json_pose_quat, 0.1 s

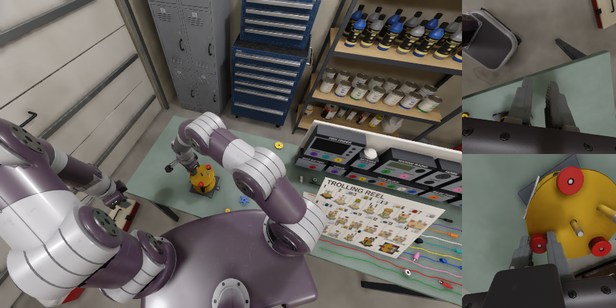R 441 90 132, 0 1 -100, -78 -62 -1, 23. L 305 341 240, 0 0 -100, 87 50 0, 22. Base. Camera 11 -13 908, 53 -12 -84, -22 -98 0
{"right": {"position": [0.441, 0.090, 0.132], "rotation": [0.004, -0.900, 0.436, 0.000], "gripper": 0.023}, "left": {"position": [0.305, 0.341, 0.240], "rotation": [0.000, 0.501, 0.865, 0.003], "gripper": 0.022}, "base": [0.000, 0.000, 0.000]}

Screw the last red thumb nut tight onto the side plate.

{"right": {"rotation": [0.005, -0.896, 0.445, -0.001], "gripper": 0.013}}
